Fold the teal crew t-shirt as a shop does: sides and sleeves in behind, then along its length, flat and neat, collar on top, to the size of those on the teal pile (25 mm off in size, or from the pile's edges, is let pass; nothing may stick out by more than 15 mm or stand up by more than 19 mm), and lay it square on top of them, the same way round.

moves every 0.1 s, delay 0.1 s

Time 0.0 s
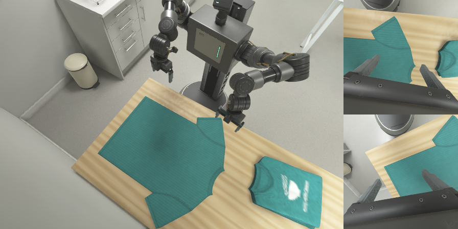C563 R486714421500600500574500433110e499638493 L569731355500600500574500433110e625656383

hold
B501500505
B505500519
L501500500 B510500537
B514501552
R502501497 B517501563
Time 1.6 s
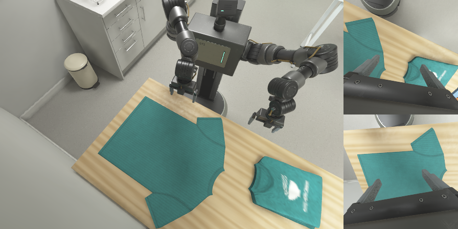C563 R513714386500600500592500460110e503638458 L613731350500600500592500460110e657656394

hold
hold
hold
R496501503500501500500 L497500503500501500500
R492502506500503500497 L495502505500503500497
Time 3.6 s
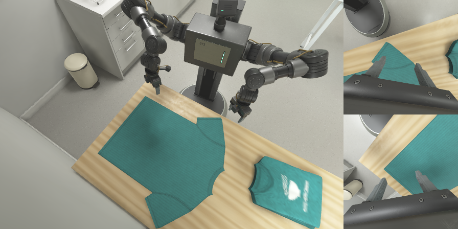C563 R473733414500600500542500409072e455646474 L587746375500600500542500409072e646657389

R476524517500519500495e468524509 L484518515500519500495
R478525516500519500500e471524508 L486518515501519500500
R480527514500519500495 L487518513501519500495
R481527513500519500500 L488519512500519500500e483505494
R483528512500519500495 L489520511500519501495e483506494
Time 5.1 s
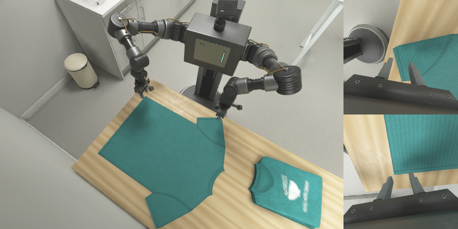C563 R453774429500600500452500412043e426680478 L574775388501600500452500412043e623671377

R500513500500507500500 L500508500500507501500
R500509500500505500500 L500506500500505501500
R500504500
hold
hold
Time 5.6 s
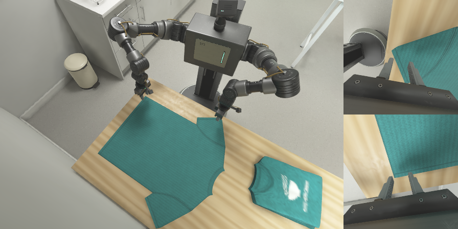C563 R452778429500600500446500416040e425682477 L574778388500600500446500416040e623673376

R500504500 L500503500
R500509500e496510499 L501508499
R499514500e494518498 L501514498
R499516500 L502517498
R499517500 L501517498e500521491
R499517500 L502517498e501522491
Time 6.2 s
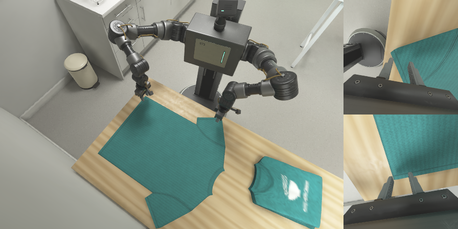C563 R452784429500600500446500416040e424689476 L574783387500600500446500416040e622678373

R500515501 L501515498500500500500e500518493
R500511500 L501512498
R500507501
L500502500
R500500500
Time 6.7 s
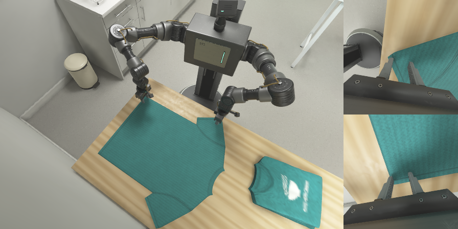C563 R452789429500600500446500416040e423692475 L574789386500600500446500416040e622683371

hold
hold
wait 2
R500501500 L501501500
R500502500 L501502500
R500503500 L500503500
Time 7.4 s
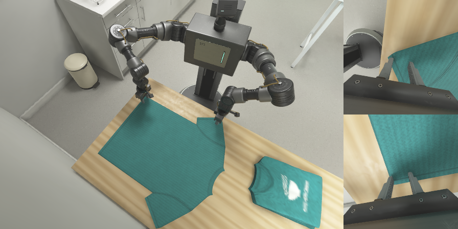C563 R452789429500600500446500416040e423692475 L574789386500600500446500416040e622684371

R500503500 L500503500
R500503501 L500503500
R500503501 L500502500
L500502500
R500502500 L500503500
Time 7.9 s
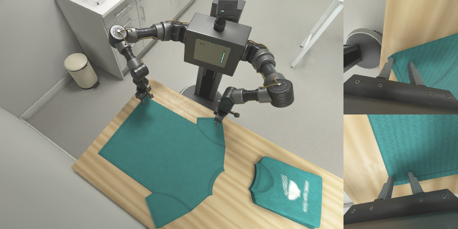C563 R452791429500600500446500416040e423693474 L574791386500600500446500416040e622685371

R500503500 L500503500
R500504500500500500494 L500503500500500500494
R500504499 L500503499
R499503498500500499490 L499503498500500500490
R499503498500500499496 L499502497500500500496
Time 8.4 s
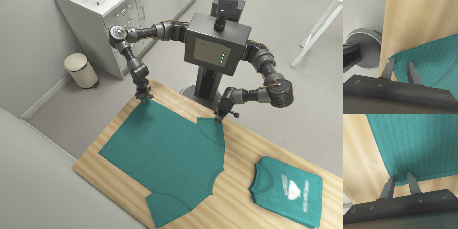C563 R452791429500600500446500416028e423693474 L574791386500600500446500416028e621685371

R499503498500500500497 L498502497500500500497
R498503498 L498503497
R498503497501500500490 L498503497500500500495
R498503497501500499490
R499503498501500499497 L499502497500500500496
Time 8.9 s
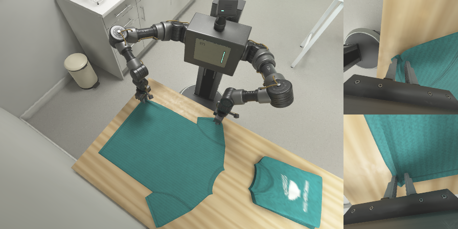C563 R451791428500600500446500416020e423693474 L574791385500600500446500416021e621686371

R498502497500500500500 L498502497
R498503497500500500490 L498503497500500499495
R498503497 L498503497
R498502498500500500497 L499502497500500500496
R498503497 L498502497
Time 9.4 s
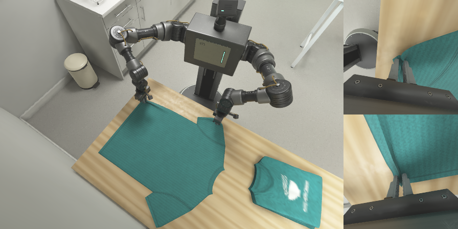C563 R451791427500600500446500416007e423693474 L573791384500600500446500416008e620686371

R498503497500500500497 L499503497500500500497
R498503497 L498503497
R498503497 L499503497
R498503497 L498503497
R498502497 L498503497
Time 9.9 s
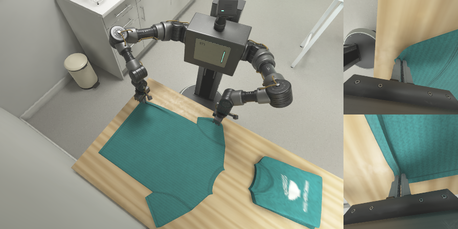C563 R450791426500600500446500416004e423694473 L572791383500600500446500416004e620686371

R499503497 L499503497500500500490
R499503498
hold
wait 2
R499501499 L500499499
R499500499 L499495499
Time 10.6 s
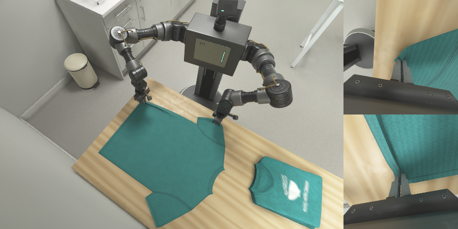C563 R450791426500600500446500416004e424694473 L572791383500600500445500416003e620686371

R500498499 L499489498
R500495499 L499482498
R500491499 L498475497
R499489498 L497471495
R498489498 L495468492
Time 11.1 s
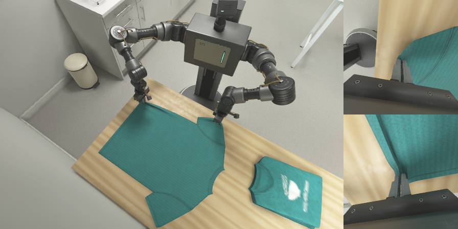C563 R449788425500600500446500416004e424692474 L571782382500600500446500416003e623680373

R498489497 L493467490e503476510
R498489496 L491468487e500477511
R497489495 L490469484
R496490494 L489471482
R496491493 L487472480
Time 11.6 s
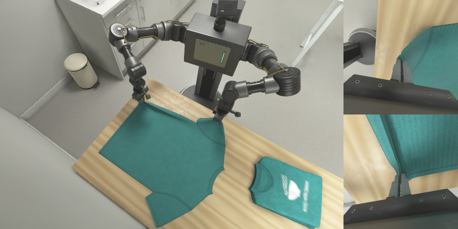C563 R448783423500600500446500416004e424689474 L567767375500600500446500416003e623670378

R496492493 L486475478
R495492493 L485476476
R494492492 L484479474499500500500
R494494492 L482481473
R494495491 L481484471
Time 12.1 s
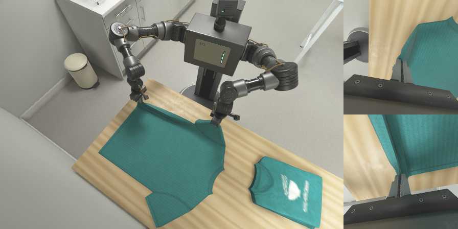C563 R446780420500600500446500416004e425687473 L560756365500600500446500416003e619666380

R494496491 L481486470e474497506
R494496490 L481490470e472499505
R494497491 L482492471e472502505
R495498493 L484495475e475505503
R496500494 L487497479e479506503
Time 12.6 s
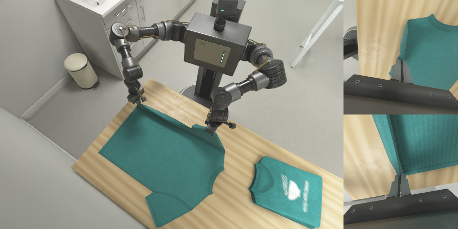C563 R443778415500600500446500416004e427686470 L551750350500600500446500416003e603666383

R497499496 L491499485
R498500497 L494500490
hold
hold
hold
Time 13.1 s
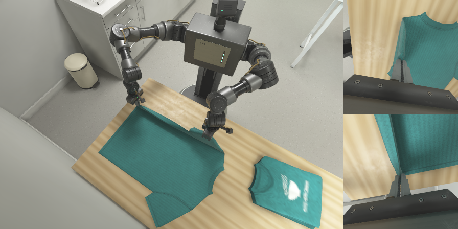C563 R442778413500600500446500416004e428686469 L548750345500600499446500416003e598668383

hold
hold
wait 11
R501500501 L501500501 B501500500
R502500502 L502500502 B502500500
R503500503 L503500503 B504500499
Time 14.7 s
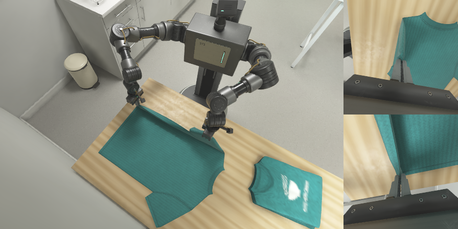C563 R442778413500600500446500416004e428686469 L548750345500600499446500416003e598668383

R503499504 L503500505 B505500499
R503499505 L503500506 B506500499
R504500506 L504500507500499500500 B507500499
R505500508 L506499509 B509500498
R505500508 L507500510 B510500498
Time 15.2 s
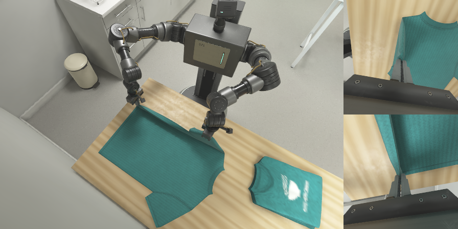C563 R442778414500600500445500416004e425686469 L547750345500600499446499416003e600666379

R506500509 L507500511 B511500498
R507500510501499500500 L509500511 B512500498
R508500510 L509500512501499500500 B513500497
R508499511 L510500513 B514500497
R508500511 L510500514 B515500497
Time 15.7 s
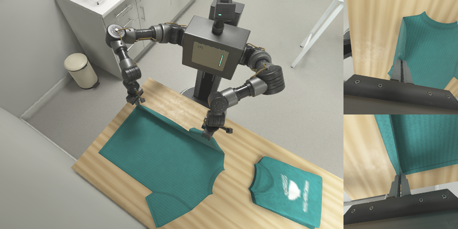C563 R441778414500600500445500416004e421686467 L547750345500600500446500416003e603665372

R509500512500499500500 L511499515 B516500497
R509500513e498497507 L511499516500499500500 B516500497
R510500513e498496507 L512500516 B516500497
R510500514 L512500517 B517500496
R510499514500499499500 L512500517e514494502 B518500496
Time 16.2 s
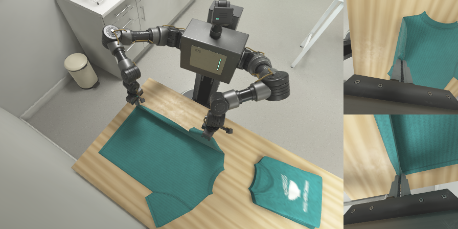C563 R442778414500600500445500417004e416685464 L547750345500600499446499416003e605663363

R509500514 L511500517 B518500496
R510500514500499500500 L512500517500499500500 B517500496
R511500514 L513500517 B517500496
R511499514501499500500 L513500517501499500500 B517500496
R510500513 L513499516501499500500 B517500496
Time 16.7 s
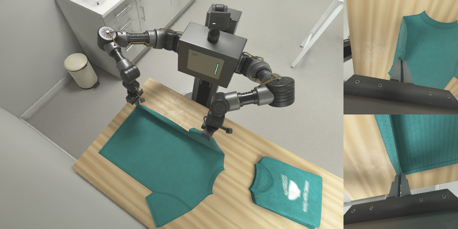C563 R441778414500600500445500417004e411685461 L547750345499600499445499416003e607661355

R510500513 L512500516 B517500496
R510500513500499500500 L511499516500499499500 B517500496
R510500512 L511500515500499499500 B516500496
R509500511500499500500 L512500515 B515500496
R509500511500499500500 L511500514500499500500 B514500496
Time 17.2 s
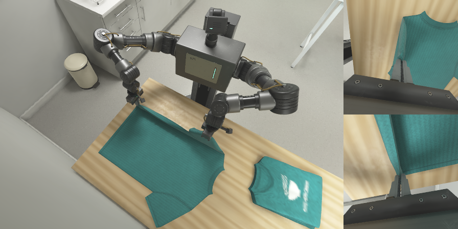C563 R441778414500600500445500417004e407685458 L547750345500600499445500416003e606661349

R509499511 L511499513 B514500496
R508500510500499500500 L510499512 B513500497
R507500509e501496501 L509500512501499500500e509496503 B512500497
R507500507 L508500511 B511500497
R506499507500499500500 L508500510 B510500497
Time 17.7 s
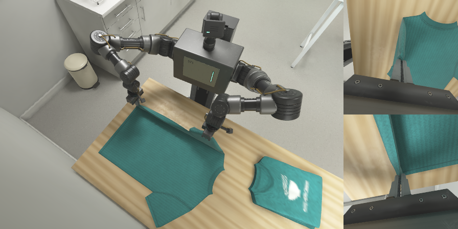C563 R442778414500600500445500417004e403684454 L547750345500600500446500416003e606659342

R505500506 L507500508 B508500498
R505500505 L506500507 B507500498
R505500504 L505499506500499500500 B506500499
R503500503 L504500505 B505500499
R502500503500499499500 L503500503 B503500499
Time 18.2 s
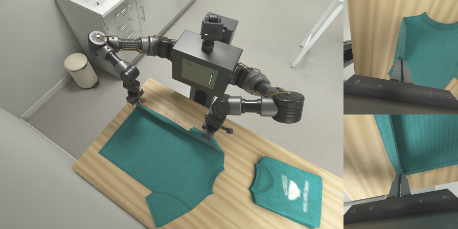C563 R442778413500600500445500416004e401684451 L548750345500600500446500416003e606659338

L502500502 B502500499
hold
R501500500 L502499501
R501500499
L501500500
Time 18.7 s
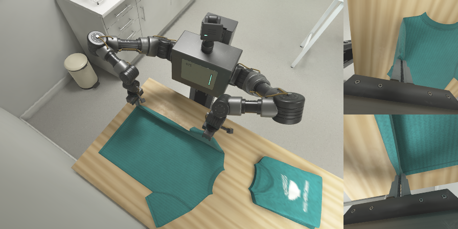C563 R442778413501600500446500416004e401684452 L548750345500600500446500416003e607659338

hold
hold
hold
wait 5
R500498500501500500500 L498501498
R499497500503500499500 L495501495501500499500
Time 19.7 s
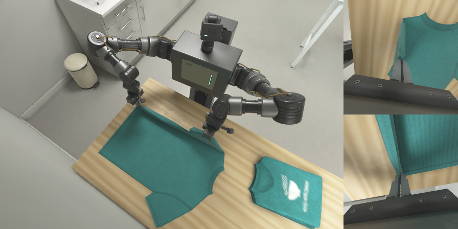C563 R442778413501600500446500416004e401684451 L548750345500600500446500416003e607659338

R498497498505500498500 L492502489502500499500
R497499496506500496500 L489501485503500499500
R496500494508500495500 L487503480503500498500
R495500493510500494500 L485504477503500497500
R495501493511500493500 L483507474504500497500
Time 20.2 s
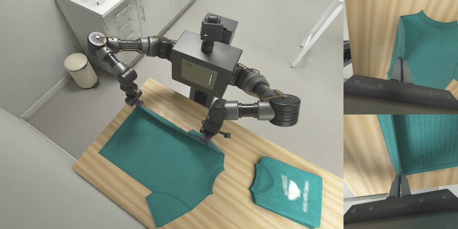C563 R441777412505600508446509416004e401684450 L544751340502600504446504416003e602661336

R495502493511500493500 L483509473504500497500
R496502493511500493500 L484512473504500497500
R495502492511500493500 L484513474504500497500e471510497
R496503493512500493500 L485515476504500498500e470511498
R496504493512500492500 L485517476504500498500
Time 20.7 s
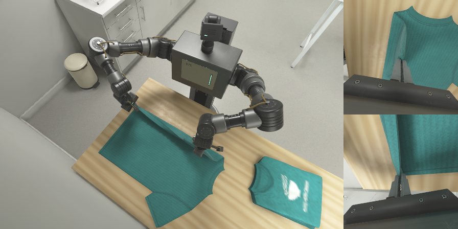C563 R439777408517595526448531420004e403686442 L536756327507599511446513417003e589666334

R496505494512500492500 L486520478504500497500
R496506494511500493500 L487521479504500497500
R497506494511500493500 L488523481504500497500
R497506495512500493500e519504467 L489524483504500497500
R497506495512500493500e523502465 L490526485504500497500
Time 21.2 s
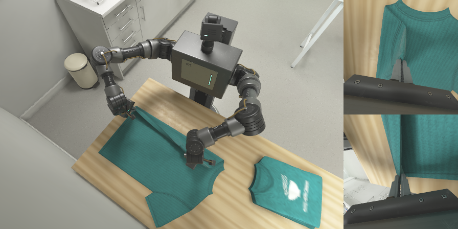C563 R437780405530584545454554429004e410690426 L529766316512597519447523418003e571677333

R497507496512499493500e525505464 L491527486504500497500
R498507497511500493500e523512466 L493527488504500498500
R498507497511500493500e525513466 L494525491504500498500e474531501
R498506498509500495500e522518470 L496522494504500498500
R499505498507499496500e518521476 L498519497503500498500
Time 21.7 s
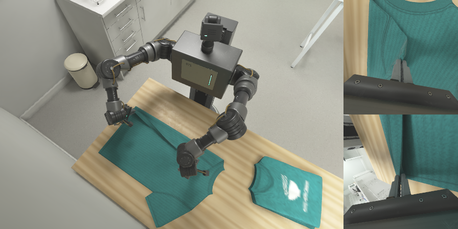C563 R435783403539570560462571441004e421695410 L525779310517595526448531420003e557691334

R500503500504500497500e510516486 L499514498
R501502501 L499509499501500499500
R501500501501500500500 L500504500
R501500501 L500502500
hold
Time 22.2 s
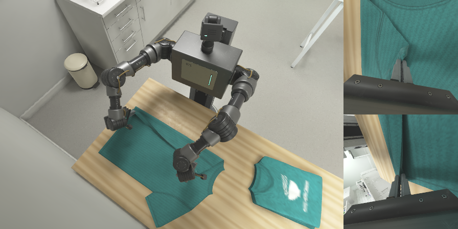C563 R435785403541566563464575445004e424699406 L524784309518594529449534421003e554696335

hold
hold
hold
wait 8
R499500499500500500510 L500500500500500500510
R499499498499500500513 L500501500499500501514
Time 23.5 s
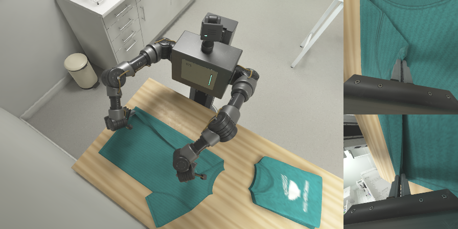C563 R435785403541566563464575445004e424699406 L524784309518594529449534421003e554696335

R498497497498500501500 L500502500498500501500
R498496496497500501511 L500502499497500502511
R498495496497500502500e499490503 L499502499497500502500
R497496495497500502511e500491502 L499501499497500502511
R497496495497500502500e500491502 L499502499497500502500
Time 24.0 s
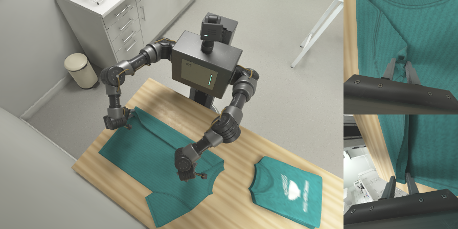C563 R434783401539569561462572442039e424696408 L524785309516596525448529420039e558695333

R497497495497500501506e499493503 L500502498496500502506
R498496496498500501500 L500502499497500502500
R499497497 L500501500
R499498498499500501500 L500500500499500501500
hold
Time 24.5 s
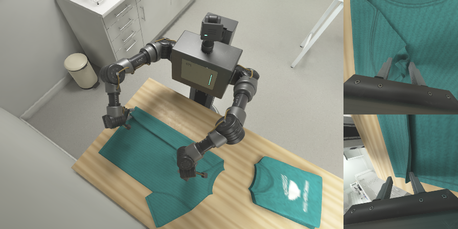C563 R433782399538572559461570440045e424693408 L524786308513597521447525419045e561694331

R500500500
hold
hold
R497500495497500502500 L496501495498500501500
R494499490495500503500 L493501489495500503500
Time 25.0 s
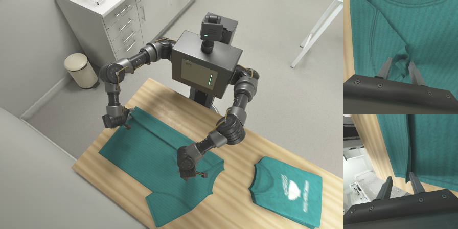C563 R433782398537573558461568439045e423693409 L523786308513597520447523418045e561694331

R492498488493500504500 L491501487493500504500
R492499488493500505500 L492500487493500505500
R492499487492500505500 L492500487494500505500e506505496
R491499486492500505500 L492500486494500504500e505508496
R491498486493500505500 L491501486493500504500e503506497
